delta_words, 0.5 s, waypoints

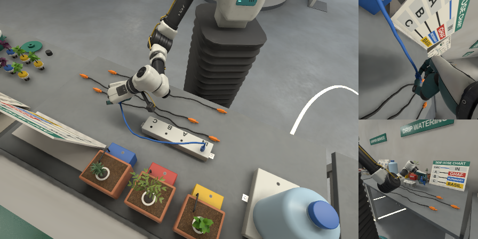R -208 613 483, -26 87 43, -90 -6 -44, 5, tips 18 33 106, 18 59 108, 7 45 63, -10 43 56, -22 42 51. Base. Camera 681, 7 83 55, 100 -9 0

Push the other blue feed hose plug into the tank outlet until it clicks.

R right 20 up 1 away 48 tipnear 16 cw 8 tipright 1 close 5t501514492i503486492m500500500r500500500l500500500 B500500500
